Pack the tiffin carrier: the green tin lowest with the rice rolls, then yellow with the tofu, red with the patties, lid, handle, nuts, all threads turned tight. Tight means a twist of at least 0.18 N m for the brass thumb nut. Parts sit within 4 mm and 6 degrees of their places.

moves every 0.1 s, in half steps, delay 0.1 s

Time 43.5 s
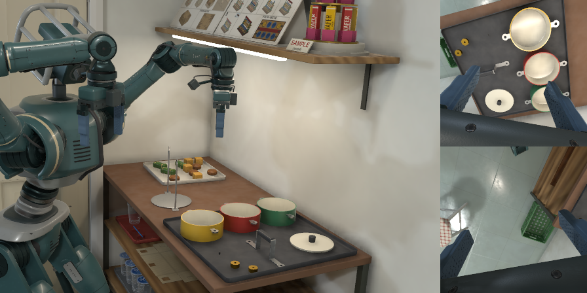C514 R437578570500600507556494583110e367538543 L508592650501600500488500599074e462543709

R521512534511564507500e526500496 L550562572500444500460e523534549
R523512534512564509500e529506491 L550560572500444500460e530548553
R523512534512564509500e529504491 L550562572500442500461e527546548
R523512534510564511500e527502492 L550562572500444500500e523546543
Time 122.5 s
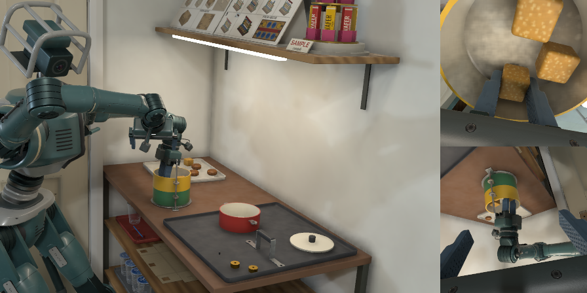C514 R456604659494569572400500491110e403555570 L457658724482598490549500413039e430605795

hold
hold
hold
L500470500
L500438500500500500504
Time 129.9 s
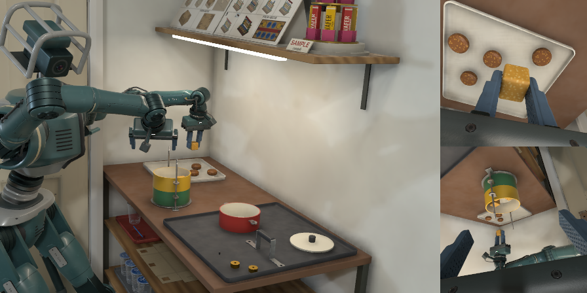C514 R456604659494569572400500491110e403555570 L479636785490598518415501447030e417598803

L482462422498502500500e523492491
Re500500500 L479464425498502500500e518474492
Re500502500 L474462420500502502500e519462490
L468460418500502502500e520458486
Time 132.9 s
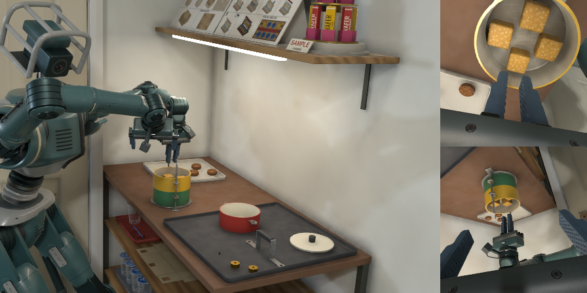C514 R456604659494569572400500491110e403556570 L467637734493599515416502446017e436587790

L591514448493480488500e549494450
L591526448491480487500e545500451
L591530448491480487500e543508449
L593530449491480487500e542512446
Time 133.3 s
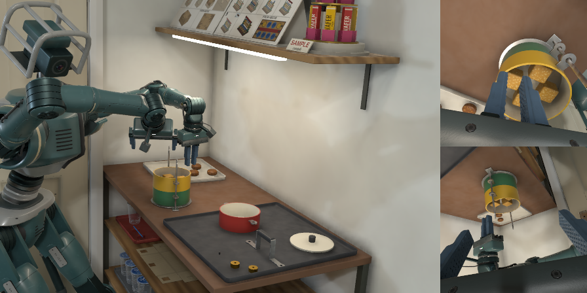C514 R456604659494569572400500491110e403556570 L487639723499600508425505434017e446586779

L593532447491480487500e541514442
L591532448489480487500e537514443
L593532449489480487500
L593530449488480489500
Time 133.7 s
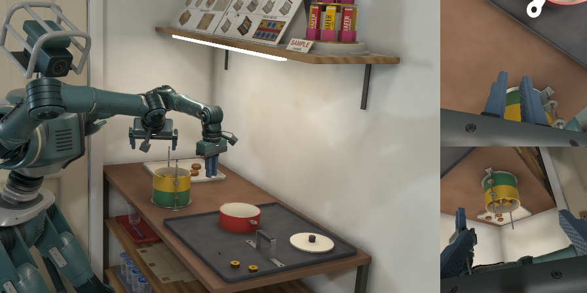C514 R456604659494569572400500491110e403556570 L506645711506600501436505423017e454589765

L593530447488480489500
L591530448488480489500
L588530450488480489500
L576526459490484491500
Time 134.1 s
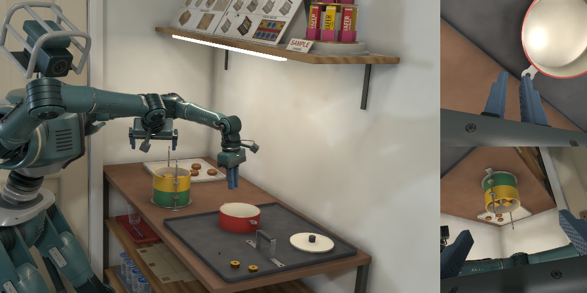C514 R456604659494569572400500491110e403556570 L525651700513599494448502414017e460594748

L557520471494488492500
L530510485
L510504494499498498500
L502502500
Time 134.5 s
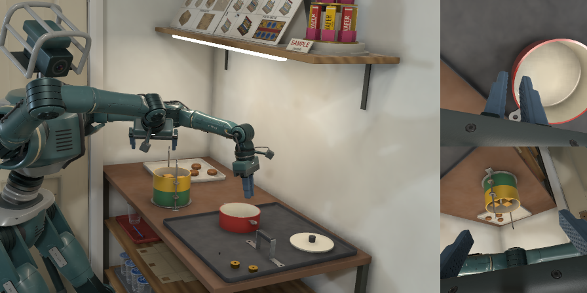C514 R456604659494569572400500491110e403556570 L535654694517598491455500411017e462596738

hold
L500506502
L498526501
L496546501
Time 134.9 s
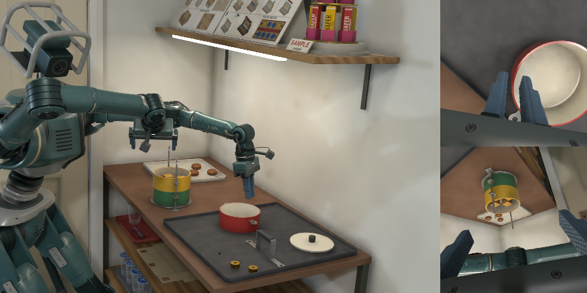C514 R456604659494569572400500491110e403556570 L535655694518598491455500411017e462598739

L498556500
L500548500
L500528500
hold
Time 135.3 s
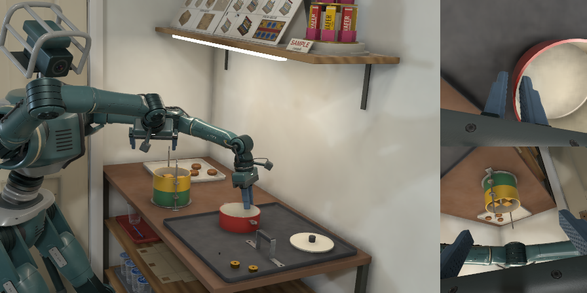C514 R456604659494569572400500491110e403556570 L535666694517598491455500411017e461602738

L500500498500498498500
L499500498500498498493
L500500500500500500500
hold
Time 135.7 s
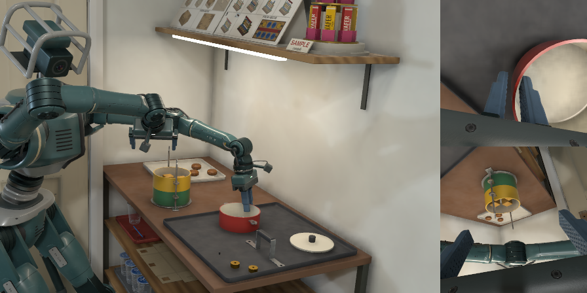C514 R456604659494569572400500491110e403556570 L534666694518598492456501410011e461602738

L500500500500500500496
hold
L500500502500500500497
hold
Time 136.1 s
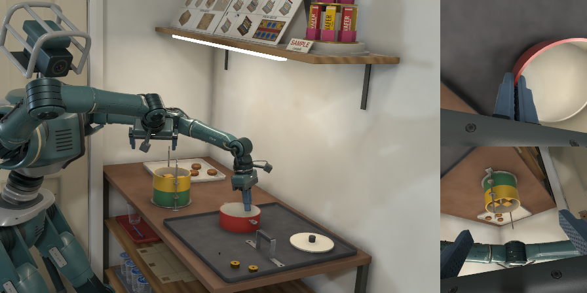C514 R456604659494569572400500491110e403556570 L534666694518598491455500410002e461602738

hold
hold
hold
L500470500
L500436500
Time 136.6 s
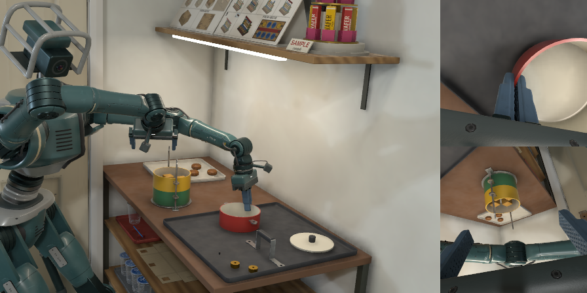C514 R456604659494569572400500491110e403556570 L534665694518598492455501411002e461601739

L500404498
L500394500
L500388500
L496390501
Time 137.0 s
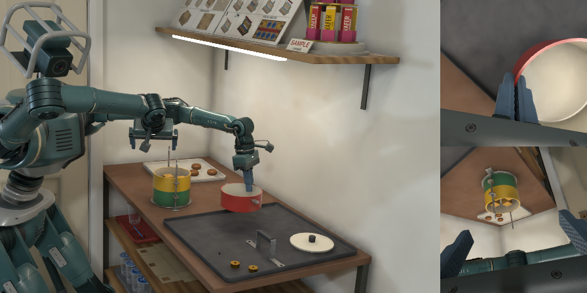C514 R456604659494569572400500491110e403556570 L535643695518598492455501411002e461591740

L488390507500502500500
L475396519
L456414537500504502500
L438434551500508502500
